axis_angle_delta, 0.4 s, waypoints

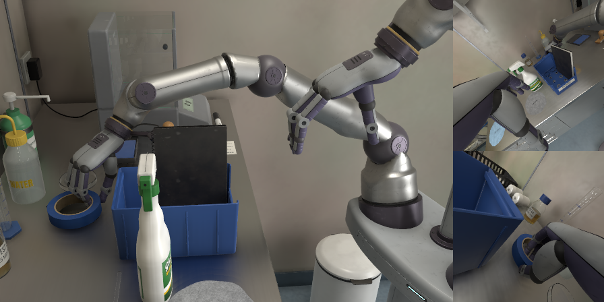R 742 -311 32, 16 6 -98, 92 35 17, 16, tips 17 32 137, 24 68 138, 6 60 138, -13 66 134. L 407 66 298, 0 0 -100, -93 36 0, 106, tips 17 12 136, 28 -115 137, 5 -116 138, -18 -116 134. Camera 840 607 643, -36 -80 -48, -91 41 1

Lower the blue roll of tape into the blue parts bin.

right position: -1.0 0.8 7.3; rotation: 0.48 -0.16 -0.86 8.4; gripper: 0.0; thumb: 0.0 1.0 -0.3; index: 0.0 -0.5 -0.1; middle: 0.0 -0.4 -0.1; ring: 0.0 -0.1 0.0
left position: 0.0 0.0 0.0
